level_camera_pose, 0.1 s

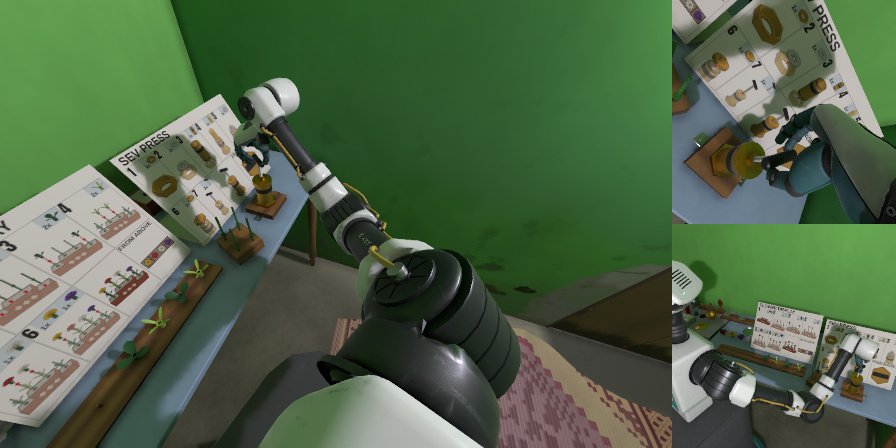R -204 431 612, 7 97 24, -99 4 11, 32, tips 16 23 125, 23 70 126, 5 71 126, -10 40 66, -21 39 60. Base. Head -56 47. Camera 624, 5 75 66, 100 -7 0
R449608403507597524401504511032t500500500i500500500m500500500r500500500l500500500 B500500500 E500500

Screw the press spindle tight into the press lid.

R449608403508598520403504523019t500502499m500498499
